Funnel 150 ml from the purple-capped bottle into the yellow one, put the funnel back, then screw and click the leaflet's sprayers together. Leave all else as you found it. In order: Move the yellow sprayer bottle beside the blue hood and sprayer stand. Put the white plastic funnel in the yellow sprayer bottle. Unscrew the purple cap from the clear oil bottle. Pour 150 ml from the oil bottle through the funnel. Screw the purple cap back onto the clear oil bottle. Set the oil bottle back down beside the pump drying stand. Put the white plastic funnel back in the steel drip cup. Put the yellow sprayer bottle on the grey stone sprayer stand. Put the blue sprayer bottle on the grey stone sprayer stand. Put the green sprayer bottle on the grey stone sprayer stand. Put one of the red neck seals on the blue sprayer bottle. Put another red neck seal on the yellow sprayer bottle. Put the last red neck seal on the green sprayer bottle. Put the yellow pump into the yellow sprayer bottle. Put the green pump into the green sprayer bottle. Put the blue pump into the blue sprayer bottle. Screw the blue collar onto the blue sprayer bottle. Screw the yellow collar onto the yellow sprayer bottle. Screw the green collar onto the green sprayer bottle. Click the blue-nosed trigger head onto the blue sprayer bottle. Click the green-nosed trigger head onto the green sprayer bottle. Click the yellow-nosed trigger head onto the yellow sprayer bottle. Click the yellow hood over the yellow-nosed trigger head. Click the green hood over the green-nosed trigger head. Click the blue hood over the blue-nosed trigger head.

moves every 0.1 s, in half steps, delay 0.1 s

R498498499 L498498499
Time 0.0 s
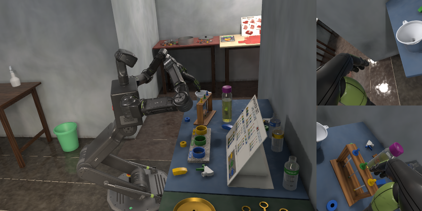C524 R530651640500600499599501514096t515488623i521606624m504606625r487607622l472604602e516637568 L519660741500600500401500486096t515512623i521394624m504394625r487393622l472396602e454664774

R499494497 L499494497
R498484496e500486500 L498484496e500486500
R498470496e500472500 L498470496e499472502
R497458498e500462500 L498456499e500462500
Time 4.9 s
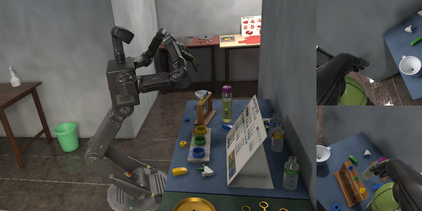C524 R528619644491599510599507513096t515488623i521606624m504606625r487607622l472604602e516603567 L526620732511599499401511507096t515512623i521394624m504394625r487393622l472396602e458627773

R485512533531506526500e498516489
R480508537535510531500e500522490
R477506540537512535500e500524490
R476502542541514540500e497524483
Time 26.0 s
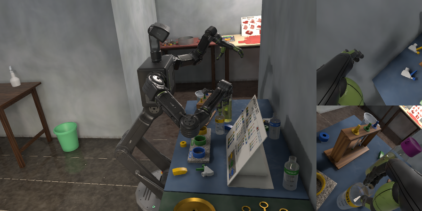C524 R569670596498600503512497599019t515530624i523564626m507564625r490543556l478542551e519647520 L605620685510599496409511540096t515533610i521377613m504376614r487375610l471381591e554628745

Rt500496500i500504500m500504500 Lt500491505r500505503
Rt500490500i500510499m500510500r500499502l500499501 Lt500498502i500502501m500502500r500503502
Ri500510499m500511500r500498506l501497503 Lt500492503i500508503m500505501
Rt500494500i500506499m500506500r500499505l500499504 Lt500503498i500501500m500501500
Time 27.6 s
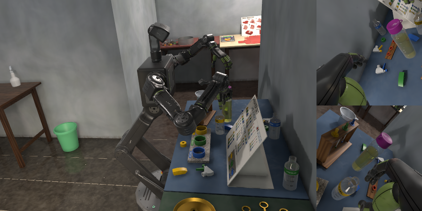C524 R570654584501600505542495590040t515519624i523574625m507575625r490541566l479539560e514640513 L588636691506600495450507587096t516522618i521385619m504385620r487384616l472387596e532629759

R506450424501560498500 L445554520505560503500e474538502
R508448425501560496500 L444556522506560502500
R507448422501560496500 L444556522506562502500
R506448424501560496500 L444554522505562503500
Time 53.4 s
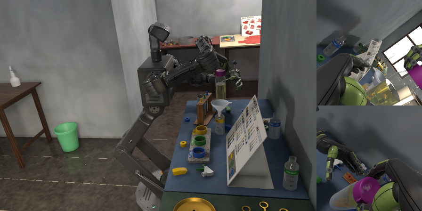C524 R579626635499600499599500489047t515514625i524576625m507576625r490543556l478541551e549583561 L595647644421501439439501579096t515509624i521397625m504397625r487397622l473402605e551664726

R497496498 L467496477498500499500
L453496466
L443496459
L438498453501500498500
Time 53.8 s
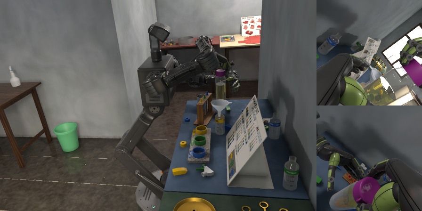C524 R579626635499600499599501489047t515514625i524576625m507576625r490543556l478541551e549583561 L588647639421501439439502579096t515509624i521397625m504397625r487397622l473402605e549666726

L440498454
L447498461
L460498470
L473498479
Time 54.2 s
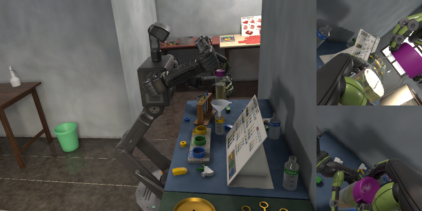C524 R579626635499600499599501489047t515514625i524576625m507576625r490543556l478541551e549583561 L576647630421501439439502579096t515509624i521397625m504397625r487397622l473402605e545669727

L481498485
L487498491
hold
hold
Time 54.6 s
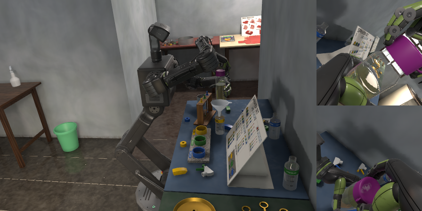C524 R579626635499600499599501489047t515514625i524576625m507576625r490543556l478541551e549583561 L573647628421501439439502579096t515509624i521397625m504397625r487397622l473402605e544670727

L498498499
Lt500499500i500505500m500506500r500506500l500506503
Li500511500m500512500r500512500l500512504
Li500511500m500512500r500512500l500512503
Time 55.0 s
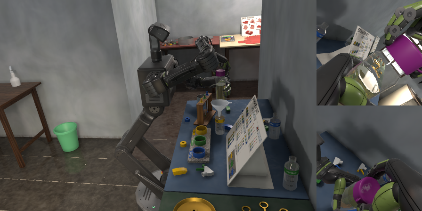C524 R579626635499600499599501489047t515514625i524576625m507576625r490543556l478541551e549583561 L573647628421501439439502579092t515508624i521401626m504401625r487400622l473406607e544670727

Li500510500m500512500r500512500l500499500
Li500511500m500512500r500512500l499493498
Rt503543486 Lt499498501i500511500m500512500r500512500
Li500511500m500512500r500512500
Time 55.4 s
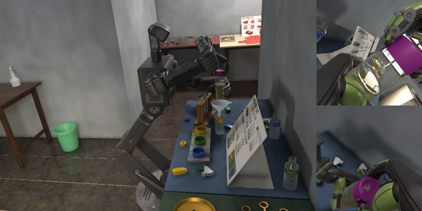C524 R579626635499600499599501489047t516514625i524576626m507576625r490543556l478541551e549583561 L573647628421501439439502579077t515508624i521416626m504417625r487417622l472409609e544670727

Li500512500m500512500r500512500
Lt500499500i500513500m500512500r500512500
Li500513500m500512500r500512500
Lt500491502i500502499m500500499r500503500
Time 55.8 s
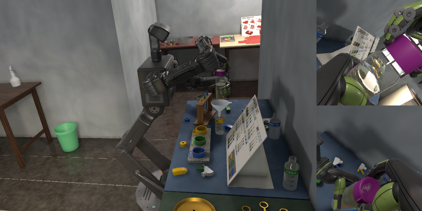C524 R579626635499600499599501489047t515514624i524576626m507576625r490543556l478541551e549583561 L573647628421501439439502579061t515508624i521431626m504432625r487432622l472406608e544670727

Lt500474503i500506497m500500498l501501500
Lt501458501i500512495m500503497l501502501
Lt502461499i499516494
Lt502470495i499517494m500507498r500502500l500509503
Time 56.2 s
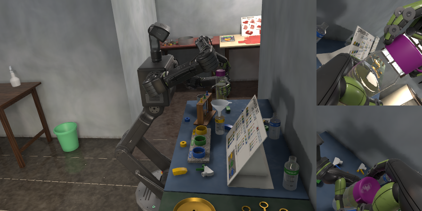C524 R579626635500600499599500489047t515514624i524576626m507577625r490543556l478541551e549583561 L573647628421501439439502579037t515488627i521436623m504436623r487433622l472407608e544670727

Li499515496
Lt501476496r500502500l500504501
Li500512497l501505501
hold
